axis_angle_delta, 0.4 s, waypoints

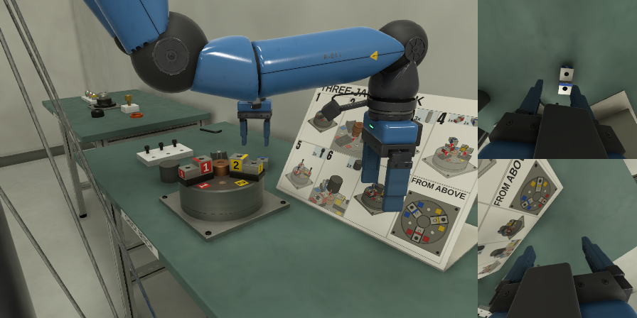R 524 -335 142, 0 0 -100, -47 -88 0, 94. L 563 163 83, 0 0 -100, 80 -61 0, 56. Base. Camera 91 -696 398, 41 84 -35, 89 -45 -3

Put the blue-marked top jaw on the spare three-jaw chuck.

right position: 0.0 0.1 0.0; rotation: -0.99 0.15 0.06 0.1
left position: 0.0 0.1 0.0; rotation: -0.99 0.12 0.11 0.1
base: 2.5 -7.1 4.0
